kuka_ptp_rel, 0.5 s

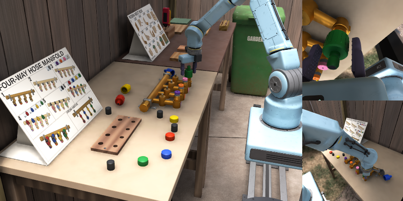R joints 51 32 30 111 -36 50 -156, 473 -224 77, 1 0 -100, -71 -70 -1, 56. Torso joints 493. Camera 204 1311 662, 27 -86 -44, -95 -30 0

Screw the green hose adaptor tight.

PTP_REL {A1 -1.05, A2 0.50, A3 -0.18, A4 -0.28, A5 -0.27, A6 -0.28, A7 1.03}
GRIP(28.9)
